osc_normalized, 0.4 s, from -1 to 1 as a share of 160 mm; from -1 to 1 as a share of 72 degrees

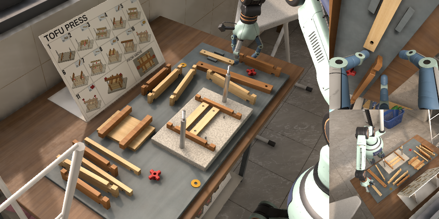R 427 -380 35, 0 -1 -100, 4 -100 1, 72, tips 0 -44 147, 38 22 147, -38 22 147. Base. Camera -28 767 848, 43 -60 -68, -81 -59 1

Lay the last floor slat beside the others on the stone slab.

[0.123, 0.004, -0.035, 0.000, 0.000, 0.000, 0.00, 0.000, 0.000, 0.000, 0.000, 0.000, 0.000, 0.000, 0.000, 0.000, 0.000, 0.000, 0.000]
